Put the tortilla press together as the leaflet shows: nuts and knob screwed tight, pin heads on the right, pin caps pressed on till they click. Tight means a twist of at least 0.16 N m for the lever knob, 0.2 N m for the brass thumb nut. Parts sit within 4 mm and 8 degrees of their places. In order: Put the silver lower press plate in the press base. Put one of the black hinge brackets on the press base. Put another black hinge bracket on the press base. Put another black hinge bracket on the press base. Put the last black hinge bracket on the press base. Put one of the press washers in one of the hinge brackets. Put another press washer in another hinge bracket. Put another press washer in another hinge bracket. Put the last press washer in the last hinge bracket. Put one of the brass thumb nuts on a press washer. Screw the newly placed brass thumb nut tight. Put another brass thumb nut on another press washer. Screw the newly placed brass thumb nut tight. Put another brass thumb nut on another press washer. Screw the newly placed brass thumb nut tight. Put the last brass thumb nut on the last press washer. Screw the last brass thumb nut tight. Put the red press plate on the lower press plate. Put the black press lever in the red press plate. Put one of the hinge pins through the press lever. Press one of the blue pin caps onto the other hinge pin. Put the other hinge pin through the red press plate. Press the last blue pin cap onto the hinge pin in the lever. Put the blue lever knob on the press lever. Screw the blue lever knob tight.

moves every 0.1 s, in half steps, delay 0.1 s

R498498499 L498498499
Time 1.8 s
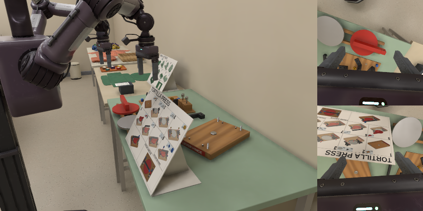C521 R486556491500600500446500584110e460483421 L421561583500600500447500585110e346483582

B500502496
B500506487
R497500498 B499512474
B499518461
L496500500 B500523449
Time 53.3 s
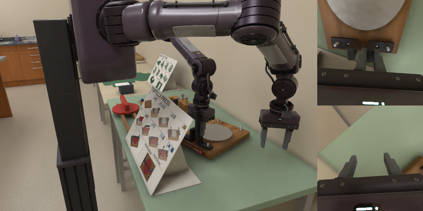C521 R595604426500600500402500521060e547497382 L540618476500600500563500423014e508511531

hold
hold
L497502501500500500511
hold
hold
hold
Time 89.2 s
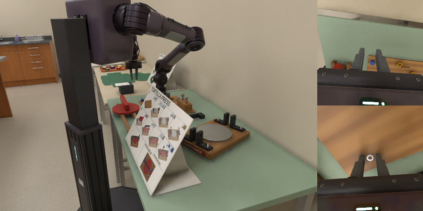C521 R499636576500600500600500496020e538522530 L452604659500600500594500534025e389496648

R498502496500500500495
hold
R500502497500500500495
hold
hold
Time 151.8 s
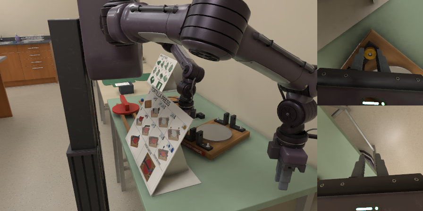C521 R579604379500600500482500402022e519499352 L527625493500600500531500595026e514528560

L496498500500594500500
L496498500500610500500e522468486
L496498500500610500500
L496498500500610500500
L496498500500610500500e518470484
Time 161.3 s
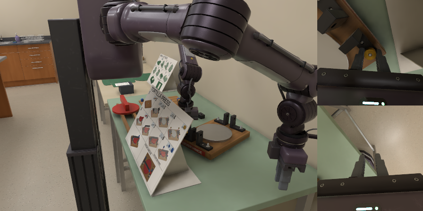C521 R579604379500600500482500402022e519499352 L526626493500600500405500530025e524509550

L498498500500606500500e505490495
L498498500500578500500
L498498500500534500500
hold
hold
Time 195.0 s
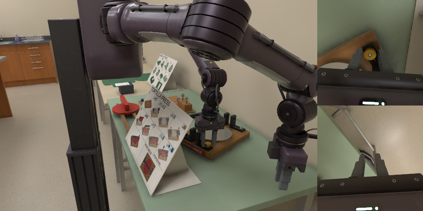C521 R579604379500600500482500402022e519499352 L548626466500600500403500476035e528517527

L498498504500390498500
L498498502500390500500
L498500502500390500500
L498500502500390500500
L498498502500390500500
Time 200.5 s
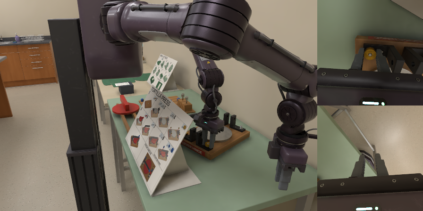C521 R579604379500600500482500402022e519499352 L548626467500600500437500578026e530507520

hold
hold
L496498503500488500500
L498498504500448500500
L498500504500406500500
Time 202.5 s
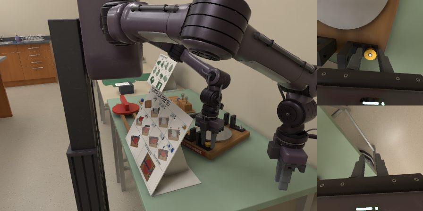C521 R579604379500600500482500402022e519499352 L548626467500600500583500444035e521535532

L496498500500386500500e499500494
L496500502500384500500e501498494
L498498502500386500500e501502494
L498498502500386500500e500502496
L498498502500386500500e500498496
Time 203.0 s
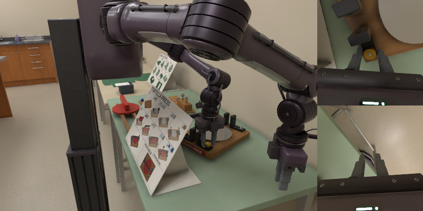C521 R579604379500600500482500402022e519499352 L548626467500600500588500548035e521535532

L498498502500386500500e500500496
L498500502500396500465e503494494
L498498502500438500500
hold
L496500502
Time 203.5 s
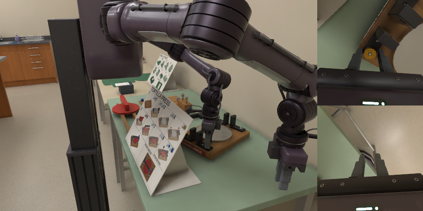C521 R579604379500600500482500402022e519499352 L548626467500600500536500593032e521534531

hold
hold
L498500502500510500500
L498500502500552500500
L498500502498596500500e517470494
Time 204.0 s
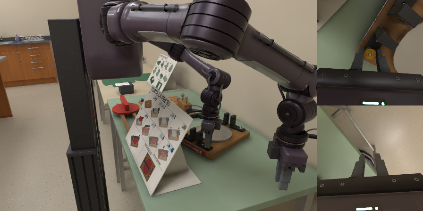C521 R579604379500600500482500402022e519499352 L548626467500600500551500586026e521533531

L498498502498612500500
L498498502500614500500
L498498502500614500500
L498498502500614500500e516462484
L498498502500614500500
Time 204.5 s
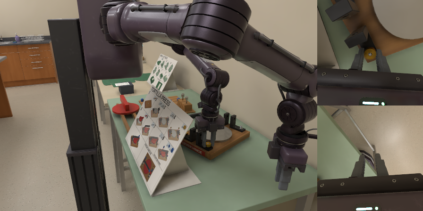C521 R579604379500600500482500402022e519499352 L548626466500600500600500495026e526524529

L498498502500616500500
L500498502500616500500
L500498502500616500500e511458473
L500498502500614500500
L500498502500614498500
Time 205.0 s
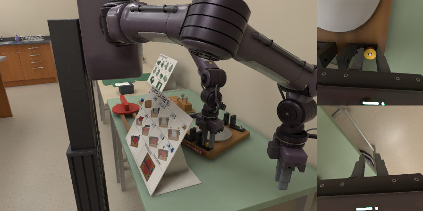C521 R578604379500600500482500402022e519499352 L548626467499600500541500409026e529513524

L500498502500614498500
L500498502500614500500e502488484
L500498502500614500500e498498498
L500498500498614500500e498500500
L500498500498614500500e500504496
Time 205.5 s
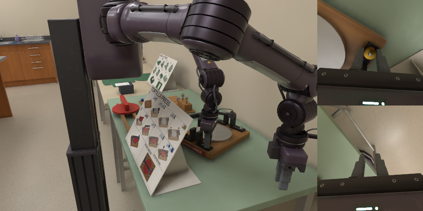C521 R579604379500600500482500402022e519499352 L548626467500600501438500421026e530509521

L500498500498614500500e500502498
L500498500498614500500e500502498
L498498500498616500500e500506498
L498498500498614500500e500504500
L498498500498614500500e500502498
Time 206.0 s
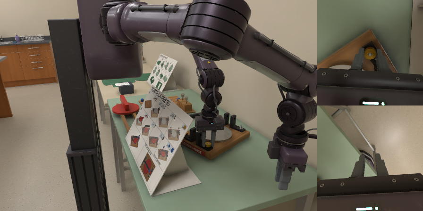C521 R579604379500600500482500402022e519499352 L548626467500600500402500519026e530509521

L498498500500616500500e499496494
L498498500500604500500
L498498500500562500500
hold
hold
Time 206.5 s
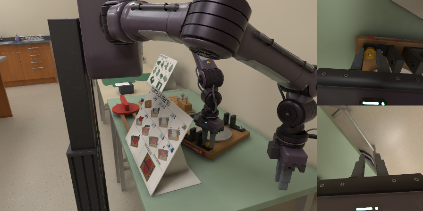C521 R579604379500600500482500402022e519499352 L548626467500600500438500578026e530506519

L498496500500500500510
L498496500500500500509
hold
hold
hold
hold
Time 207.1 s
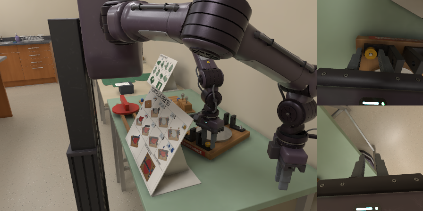C521 R579604379500600500482500402022e519499352 L548626466500600500438500579035e530506519

L496500503
L496500503500470500500
L498500504500424500500
L500498502500396500500
L498498502500388500500
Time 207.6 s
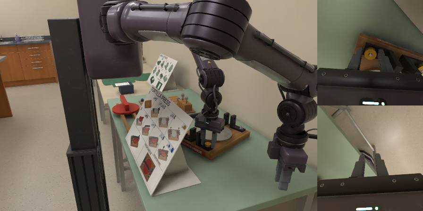C521 R579604379500600500482500402022e519499352 L548626466500600500409500541035e529511523

L496500502500388500500
L498500502500388500500
L498498502500388500500
L496498502500388498500
L498500504500388498500
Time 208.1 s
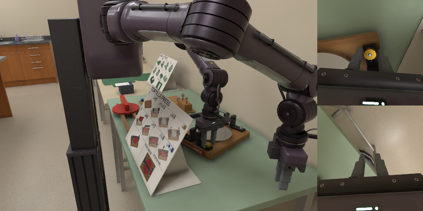C521 R579604379500600500482500402022e519499352 L548626466500600500414500448035e527520527

L498500502500388500500
L498500502500388500500
L498498500500388500500
L498498502500388500500
L498498504500388500500
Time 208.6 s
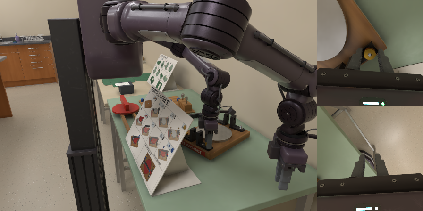C521 R579604379500600500482500402022e519499352 L548626467500600500515500401035e522531531

L498500502500388500500
L496500502500388498500e497512496
L496498502500388500500e503500494
L500496500500390500500e503500494
L498500502500388500500e503498492
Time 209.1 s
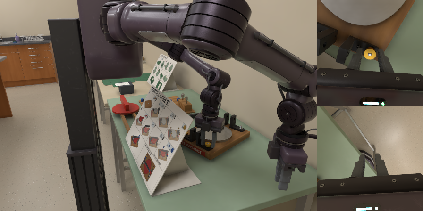C521 R579604379500600500482500402022e519499352 L548626467500600500594500466035e521535532

L496498502500388500500e501502494
L496498502500388500500e499502494
L498500502500388500465e503496494
L498498502500418500500
L498498502500464500500
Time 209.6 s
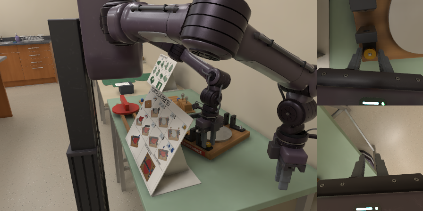C521 R579604379500600500482500402022e519499352 L548626467500600500581500559035e521535532

hold
hold
L498498502500530500500e509484493
L498498502500576500500
L498498502500606500500
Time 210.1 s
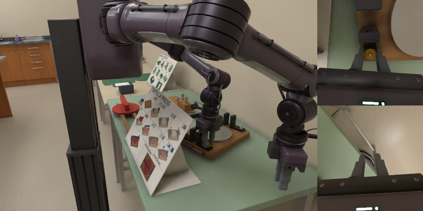C521 R579604379500600500482500402022e519499352 L548626467500600500592500538026e522532531

L498498502500614500500
L498498502500614500500
L498498502500614500500e516462486
L498498502500616500500
L498498502500614500500
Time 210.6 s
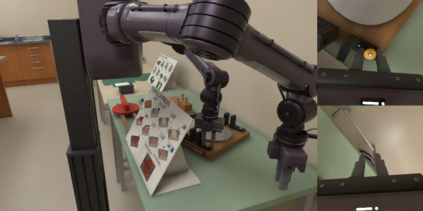C521 R579604379500600500482500402022e519499352 L548626467500600500583500445026e525525530

L498498502500614500500
L498498502500614500500
L498498502500614500500e511458473
L498498502500616500500
L498498500500616500500
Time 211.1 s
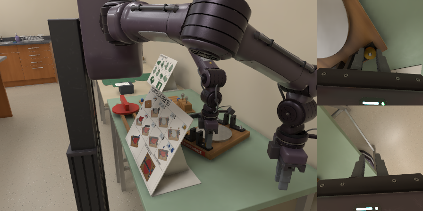C521 R579604379500600500482500402022e519499352 L548626467500600500478500402026e529513524

L498498502500614500500e505478478
L498498502500614500500e501494488
L498498502500614500500e498498498
L498498502498614500500e501498494
L498498502498616500500e501498494
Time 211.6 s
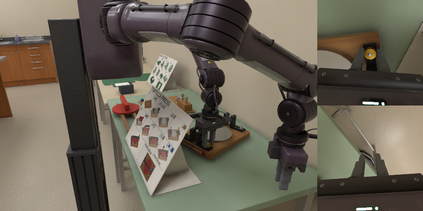C521 R579604379500600500482500402022e519499352 L548626467500600500404500474026e530509522

L498498502500586500500e498500498
L498498502500540500500
hold
hold
L498498502500532500500e501506494
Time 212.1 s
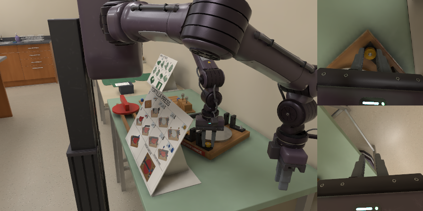C521 R579604379500600500482500402022e519499352 L548626467500600500401500512026e530509522

L498498502500560500500e501504494
L498498502500568500500e498500498
L498498502500570500500e499498494
L498498502500570500500
L498498502500568500500
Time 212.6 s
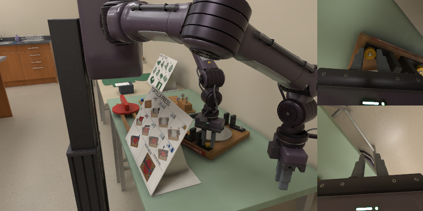C521 R579604379500600500482500402022e519499352 L548626467500600500425499566027e530508520

L498498502498542500500
hold
L498498502500502500500
hold
hold
L498498502500500500510
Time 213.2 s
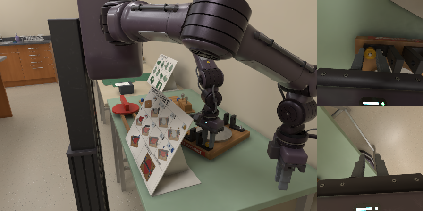C521 R579604379500600500482500402022e519499352 L548626467500600500439500579025e530506519

hold
hold
hold
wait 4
L498482502
L498460502
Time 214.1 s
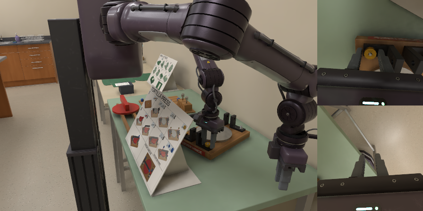C521 R579604379500600500482500402022e519499352 L548626467500600500439500579035e530506519

L497440506500496498500
L498428514500490500500
L503424545500480500500
L505428577500470500500
L507436595500464500500
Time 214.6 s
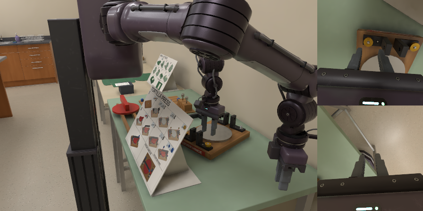C521 R579604379500600500482500402022e519499352 L548608473500600500430500572035e529492533

L508440604500462500500
L506442605500460502500
L506442603500460502500
L506440603502460500500
L506440603502460500500
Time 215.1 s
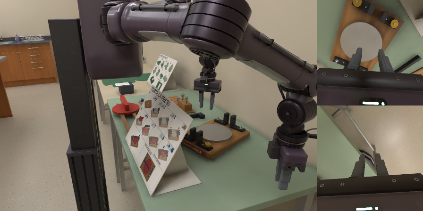C521 R579604379500600500482500402022e519499352 L550591501500600500409500541035e519481559

L508442604500460500500
L508444604500462502500
L506446599502468502500
L505448591502474500500
L504462567500484500500
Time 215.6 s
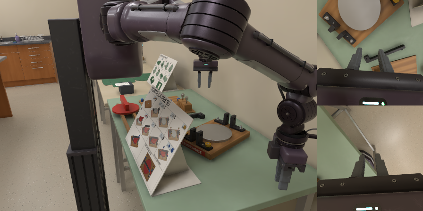C521 R579604379500600500482500402022e519499352 L552577526499600500401499510035e505477575

L501476544500494500500
L499488522502498500500
hold
hold
hold
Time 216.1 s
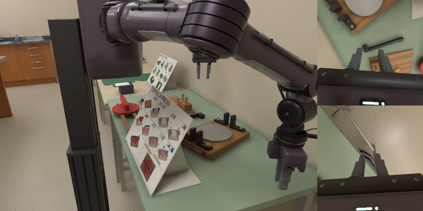C521 R579604379500600500482500402022e519499352 L553571537499600500400499502035e498475580

hold
hold
B500502502
B500509510
B500520521
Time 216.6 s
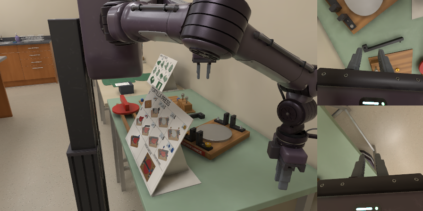C521 R579604380500600500482500402022e519499353 L552571538499600501400499502035e498475580

B500530531
L495502518 B500539540
B499547549
B498553556
B498558560
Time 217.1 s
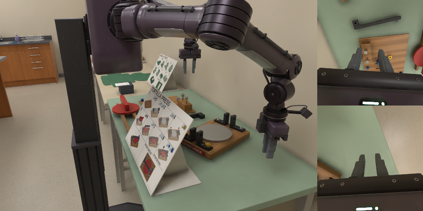C521 R586604428500600500500500400022e532499390 L533572578499600500401499485035e471475611

B498561564
B497562566
B497562566
B498561564
B498557560
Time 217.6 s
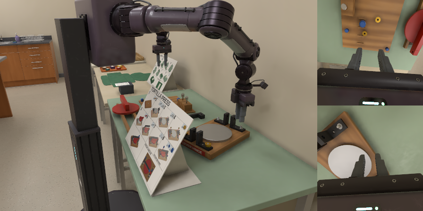C521 R582604496500600500524500403022e539499446 L494571629499600500408499461035e426475645

B498552555
B499545548
B499537539
B499528530
B500518519
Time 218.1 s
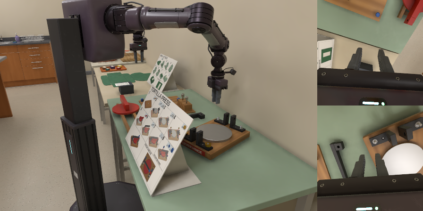C521 R569604541500600499540499408022e536499484 L459572657500600500416499446035e391475661

B501508509
hold
hold
hold
hold
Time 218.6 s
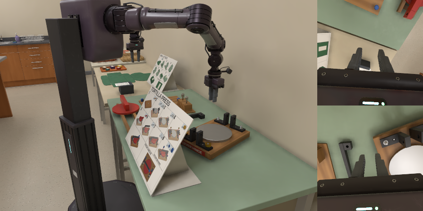C521 R569605544499600500542500409022e535499488 L457571658499600500417499445035e388475662

hold
hold
hold
hold
hold
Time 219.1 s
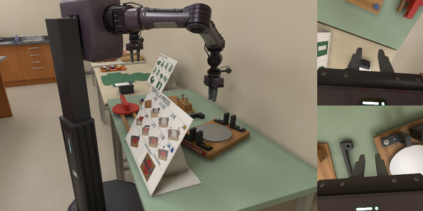C521 R568604545500600500542500409022e535499488 L456571659499600500417499445035e387475662

R486502509500500500515
R469504523500498500500
R448510542500490500500
R432516558500484500500
R421518567500478500500
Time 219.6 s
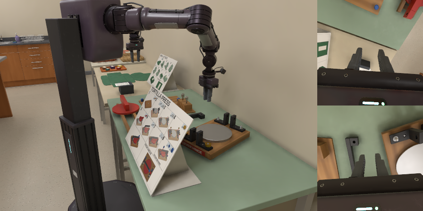C521 R558607553499600500548500412032e536500492 L456571659499600500417499445035e387475662

R415520571501472499500
R412522571501468499500e512506570
R413522573500468500500e510508579
R415520574500470500500
R413522573500470500500
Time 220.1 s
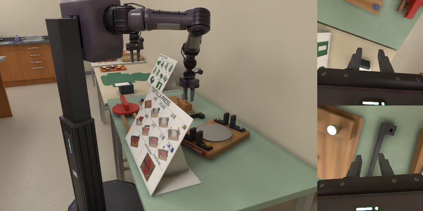C521 R535613573500600500571500429037e539503510 L456571659499600500417499445035e387475662

R413520570500468500500
R415520571500468500500
R415522571501470501500
R415522571501470501500
R419520567501474499500e467520591
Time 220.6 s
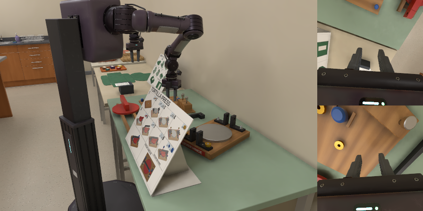C521 R511620592500600499588500453037e534510534 L456571659499600500417499445035e387475662

R428518559501482499500e463516583
R447512544500490500500
R463508526
R482502511
R496500502503500500500
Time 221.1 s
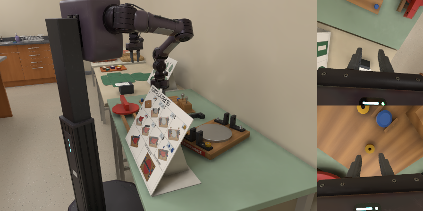C521 R497623603500600499592499461037e527513548 L456572659499600500417499445035e387475662

hold
hold
hold
R500498497
R501498496
hold
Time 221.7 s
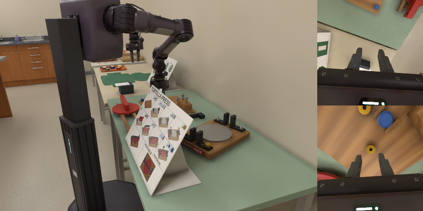C521 R498623603500600500592500461037e527513548 L456571659499600500417499445035e387475662

hold
hold
R503512500
R504528501
R501542501
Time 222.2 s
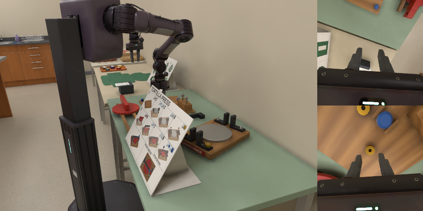C521 R498626603500600500592500461037e526515548 L456571659499600500417499445035e387475662

R500548500
R500540497
R500528497
R500514497
hold
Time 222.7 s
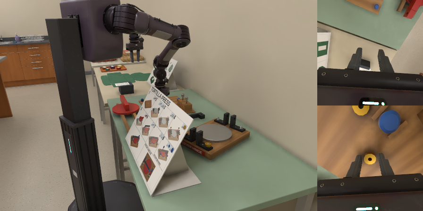C521 R499636604500600500592500461037e524521550 L456571659499600500417499445035e387475662

hold
R500498497500500500463
hold
hold
hold
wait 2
